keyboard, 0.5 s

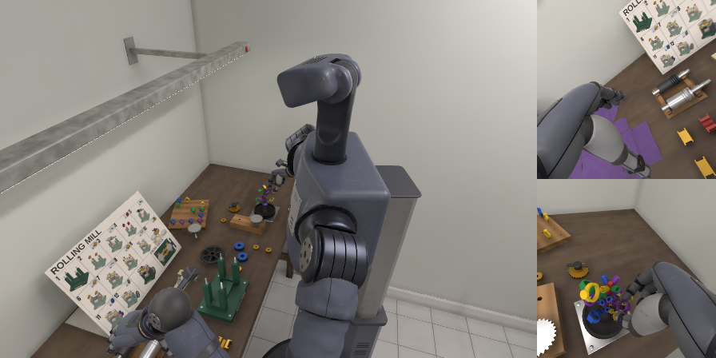R 21 848 1195, -35 91 -21, -46 3 89, 8, tips 14 31 124, 15 64 125, 6 44 67, -10 42 59, -21 40 54. L -266 692 383, 0 100 0, 96 0 -30, 96, tips 15 12 123, 21 -106 124, 4 -106 125, -13 -107 122, -28 -104 102. Base. Camera 981, 0 55 84, 100 -1 0

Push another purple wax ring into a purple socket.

R> a1 f1 x8 thumb 0 -1 0
